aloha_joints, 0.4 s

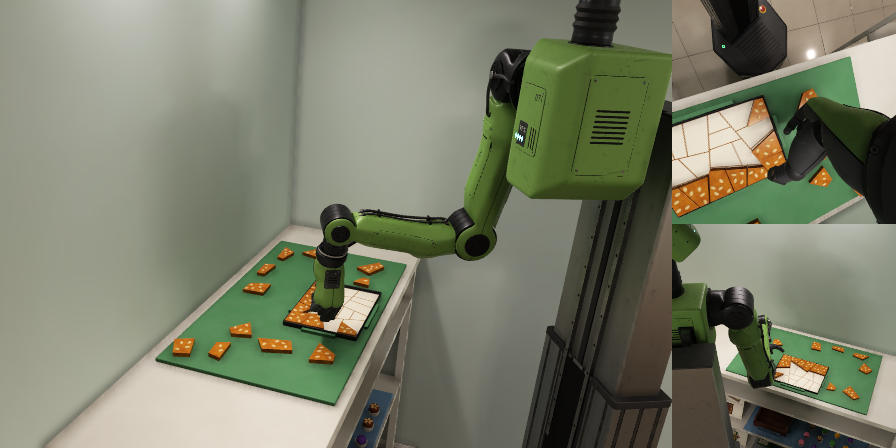R joints 1 9 99 -95 -99, 400 -289 942, 17 -71 -68, -7 68 -73, 40, tips 15 9 125, 15 84 125, 6 43 74, -10 40 66. Torso joints 926. Base. Camera 616 968 1618, -17 -92 -36, -99 16 7
[0.016, 0.156, 1.727, -1.651, -1.732, 0.42, 0.015, 0.009, 0.125, 0.015, 0.084, 0.125, 0.006, 0.043, 0.074, -0.010, 0.040, 0.066, 0.926, 0.000, 0.000, 0.000]

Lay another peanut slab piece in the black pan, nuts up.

[0.207, 0.091, 1.492, -1.833, -1.961, 0.42, 0.015, 0.009, 0.125, 0.015, 0.085, 0.125, 0.006, 0.043, 0.074, -0.010, 0.040, 0.066, 0.926, 0.000, 0.000, 0.000]
